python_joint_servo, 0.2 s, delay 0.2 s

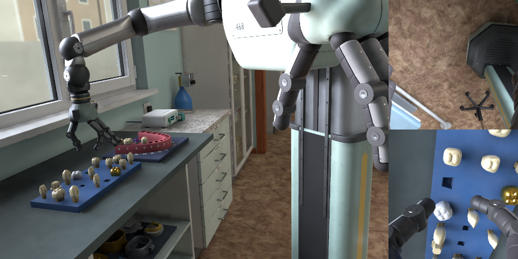R joints 85 66 -101 93 -74 -3 -32, 491 -444 108, 0 0 -100, -86 52 0, 38, tips 0 -29 145, 23 99 132, 0 27 147, -23 102 129. L joints 2 129 -9 130 -58 25 -136, 353 433 313, 0 0 -100, 0 -100 0, 126, tips 0 76 145, 23 -74 147, 0 -74 147, -23 -74 147. Torso joints 783. Base. Camera 613 668 403, -41 -88 -24, -90 43 -7
right.servo_j([1.485, 1.160, -1.771, 1.623, -1.292, -0.052, -0.566])
right.gripper.move(0.038)
right.move_thumb(0.000, -0.029, 0.145)
right.move_index(0.023, 0.099, 0.132)
right.move_middle(0.000, 0.027, 0.147)
right.move_ring(-0.023, 0.102, 0.129)
left.servo_j([0.043, 2.259, -0.164, 2.277, -1.016, 0.443, -2.381])
left.gripper.move(0.126)
left.move_thumb(0.000, 0.076, 0.145)
left.move_index(0.023, -0.074, 0.147)
left.move_middle(0.000, -0.074, 0.147)
left.move_ring(-0.023, -0.074, 0.147)
torso.move(0.783)
base.move(0.000, 0.000, 0.000)

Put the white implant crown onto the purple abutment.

right.servo_j([1.480, 0.992, -1.791, 1.479, -1.270, -0.027, -0.888])
right.move_thumb(0.000, -0.030, 0.145)
right.move_index(0.023, 0.103, 0.129)
right.move_ring(-0.023, 0.102, 0.130)
left.servo_j([0.047, 2.259, -0.166, 2.280, -1.016, 0.444, -2.381])
